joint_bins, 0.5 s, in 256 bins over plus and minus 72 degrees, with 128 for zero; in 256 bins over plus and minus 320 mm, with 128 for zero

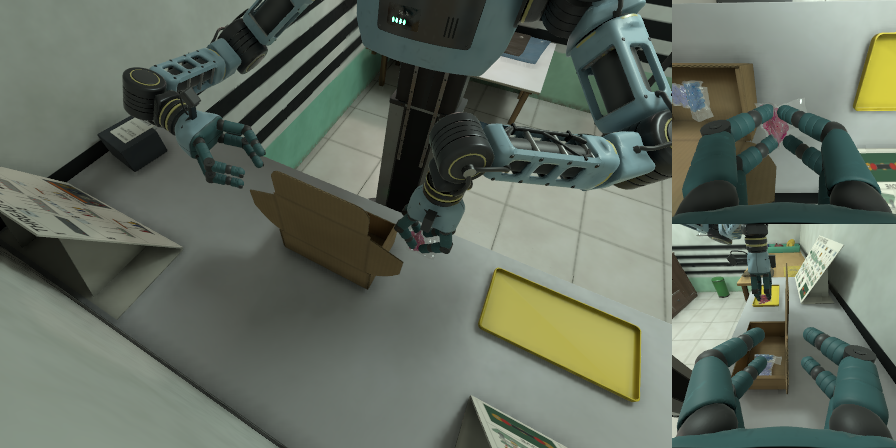R joints 31 39 -18 84 112 -85 18, 509 -162 240, 1 94 -34, 100 -1 -1, 39, tips 18 -28 131, 19 28 131, -19 28 131, -19 -28 132. L joints 56 43 -62 110 68 -101 -33, 441 163 146, 0 0 -100, 2 100 0, 1, tips 18 1 127, 19 -17 129, -19 -11 127, -19 7 126. Torso joints 792. Base. Camera 793 178 653, -50 -28 -82, -48 88 -1

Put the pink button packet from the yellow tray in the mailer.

128 128 128 128 128 128 128 91 128 128 128 128 128 128 128 128 128 128 128 128 127 95 115 102 114 136 137 0 128 128 128 128 128 128 128 128 128 128 128 128 128 128 128 128
